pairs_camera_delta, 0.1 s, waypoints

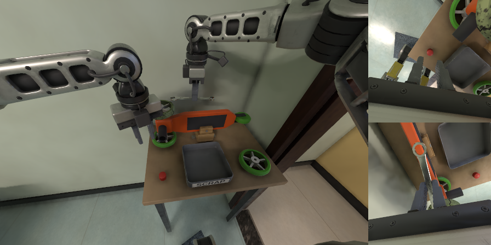R 41 -101 478, 0 76 65, -3 65 -76, 12. L -116 44 373, 0 76 64, 85 -34 40, 26. Base. Head -11 40. Camera 469, 0 -76 -65

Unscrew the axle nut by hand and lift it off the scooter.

R: position x=+96 y=-16 z=+27 rotation rx=-0.4 ry=-0.7 rz=-0.7 grip=-12 | L: position x=-9 y=-88 z=-1 rotation rx=+0.1 ry=-4.6 rz=-3.5 | base forward=+0 left=+0 turn_left=+0.0 | head pan=+0.6 tilt=-0.6
